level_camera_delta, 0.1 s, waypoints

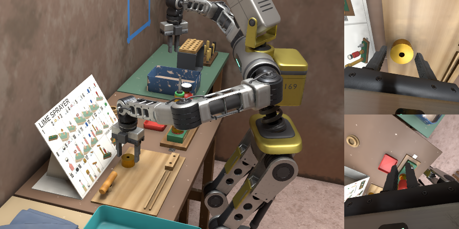R 31 729 1968, 0 100 0, 89 0 45, 18. L -127 976 1497, 0 100 0, 89 0 -46, 64. Base. Camera 1021, 2 47 88, 100 -4 0

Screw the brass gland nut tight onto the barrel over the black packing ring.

R500500500500500499501 L501513499500500500500 B500500500
